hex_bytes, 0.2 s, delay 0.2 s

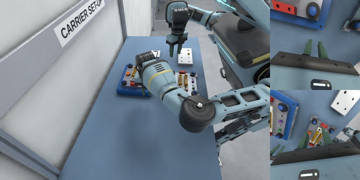R 191 503 774, 0 100 0, 87 0 49, 45. L 11 594 555, 0 100 0, 98 0 -20, 21. Base. Camera 670, -6 71 70, 100 9 0

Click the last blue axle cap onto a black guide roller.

9A58CC80280080080097B800800800800800800CF8800800800
